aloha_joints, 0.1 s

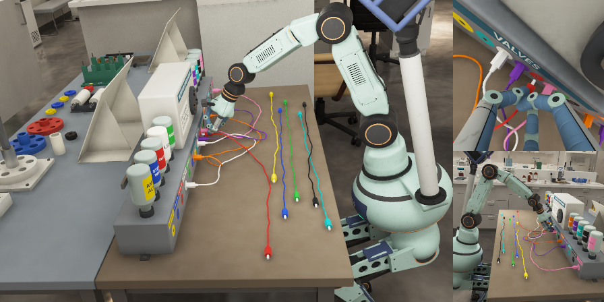R joints 23 4 108 24 24 52, 542 -187 61, 52 -12 -84, -6 -99 10, 5, tips 0 -7 144, -10 -6 127, -5 12 148. Torso joints 12. Base. Camera 560 1313 767, -4 -88 -47, -99 9 -9
[0.404, 0.072, 1.884, 0.420, 0.427, 0.903, 0.04, 0.000, -0.007, 0.144, -0.010, -0.006, 0.127, -0.005, 0.012, 0.148, 0.012, 0.000, 0.000, 0.000]

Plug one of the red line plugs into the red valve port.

[0.393, 0.083, 1.868, 0.364, 0.427, 0.970, 0.00, 0.000, 0.005, 0.136, -0.010, -0.006, 0.127, 0.004, -0.004, 0.142, 0.012, 0.000, 0.000, 0.000]
